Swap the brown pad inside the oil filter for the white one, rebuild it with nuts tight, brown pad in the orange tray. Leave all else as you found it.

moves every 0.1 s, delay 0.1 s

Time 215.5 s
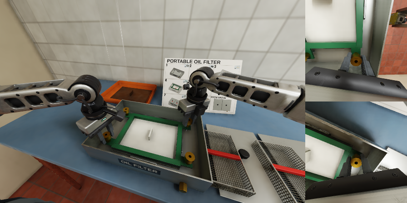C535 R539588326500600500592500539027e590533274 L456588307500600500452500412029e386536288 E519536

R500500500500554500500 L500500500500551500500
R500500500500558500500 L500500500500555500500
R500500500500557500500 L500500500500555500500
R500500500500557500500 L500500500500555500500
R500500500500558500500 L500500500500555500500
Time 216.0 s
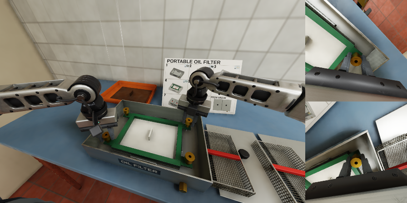C535 R539588326500600500582500443027e590531274 L456588307500600500401500489029e386536287 E519536

R500500500500558500500 L500500500500554500500
R500500500500557500500 L500500500500554500500
R500500500500557500500 L500500500500555500500e499497501
R500500501500557500500 L500500500500555500500
R500500501500557500500 L501500500500555500500
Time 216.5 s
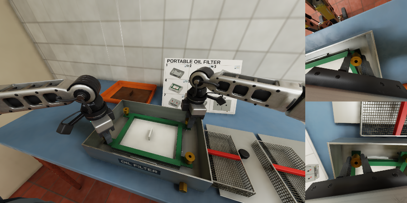C535 R539588326500600500498500400027e590531274 L456588307500600500432500574029e386536287 E519536

R500500501500558500500e499495500 L501500500500555500500
R500500501500558500500 L501500500500555500500
R500500501500557500500 L501500500500555500500
R500500501500557500500 L501500499500554500500e500498501
R500500501500558500500 L501500499500554500500
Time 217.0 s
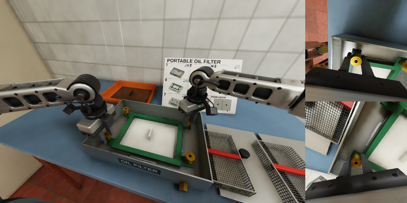C535 R539587326500600500411500455027e590529274 L456587307500600500530500595029e386536287 E519536

R500500501500558500500 L501500499500555500500
R500500501500557500500 L501500499500555500500
R500500501500557500500 L501500499500555500500
R500500501500558500500 L500500499500555500500
R501500501500558500500 L500500499500555500500e499498500
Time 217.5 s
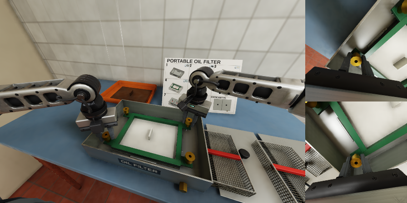C535 R539588326500600500426500567027e589528274 L456588307500600500599500513029e386536287 E519536

R501500501500557500500 L500500499500555500500
R501500501500557500500 L500500499500555500500
R501500501500558500500 L500500499500555500500
R501500501500554500500 L500500499500551500500
R501500501500533500500e498493500 L500500499500531500500
